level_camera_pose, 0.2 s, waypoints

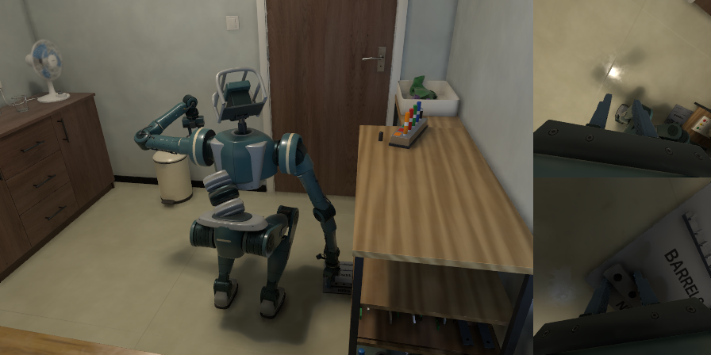R 270 1465 1595, -1 100 0, 54 1 84, 41. L -421 749 1978, 0 100 9, 100 0 6, 36. Base. Camera 1486, -2 45 89, 100 5 0
R568866649499600500554501584041 L395687745500600509600500506036 B500500500

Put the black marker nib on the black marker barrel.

R568866646499600500567501574000 L395687744
